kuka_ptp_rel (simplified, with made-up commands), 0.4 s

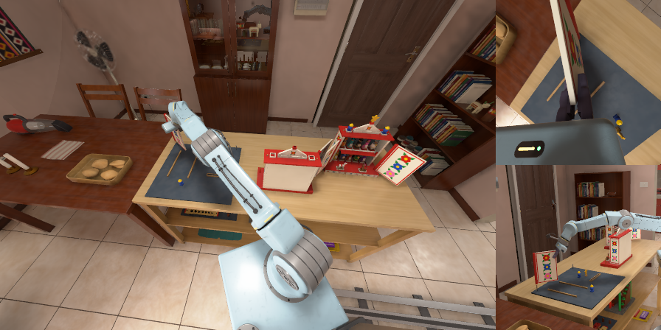R joints -24 71 -20 33 17 49 149, 846 282 216, 55 26 -79, 42 -91 -1, 5. Torso joints 586. Base. Head -19 49. Camera 14 159 770, 62 -21 -76, -32 -95 0

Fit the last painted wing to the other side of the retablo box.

PTP_REL {A1 0.48, A2 -4.12, A3 2.49, A4 7.24, A5 0.44, A6 -1.26, A7 -5.39}
GRIP(0.0)
